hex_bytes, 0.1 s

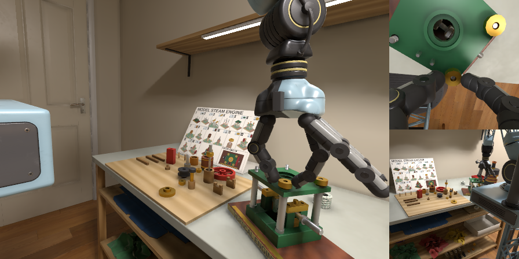R 181 129 344, 7 100 -6, 76 -9 -64, 20, tips 0 -24 176, 30 125 157, 0 19 177, -30 126 156. Camera 1096, 1 15 99, 100 -5 0

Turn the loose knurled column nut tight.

8068047EE7FD820682DCA800800800800800800800800800800800800
